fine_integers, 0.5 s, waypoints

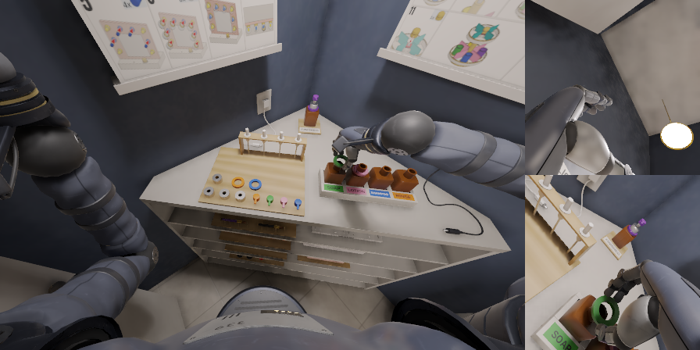R 483 -254 1008, 9 -8 -99, 99 8 8, 38, tips 15 18 125, 24 71 126, 6 71 125, -10 42 57, -22 42 52. L 344 219 1435, 32 -63 70, 20 -68 -71, 96, tips 15 12 123, 21 -106 124, 4 -106 125, -13 -107 122, -28 -104 102. Camera 126 -4 1392, 62 -3 -78, -4 -100 0
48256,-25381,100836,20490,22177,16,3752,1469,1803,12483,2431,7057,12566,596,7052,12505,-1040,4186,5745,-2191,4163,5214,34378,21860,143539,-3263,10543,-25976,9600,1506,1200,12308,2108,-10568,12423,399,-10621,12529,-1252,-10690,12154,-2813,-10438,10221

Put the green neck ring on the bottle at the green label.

48245,-25240,100307,20482,22162,8,2282,1548,2662,12388,2366,6551,12478,593,6853,12465,-1057,4204,5731,-2096,3985,5364,34380,21888,143534,-3257,10543,-25991,9600,1506,1201,12308,2108,-10565,12424,399,-10618,12530,-1252,-10691,12154,-2813,-10437,10222
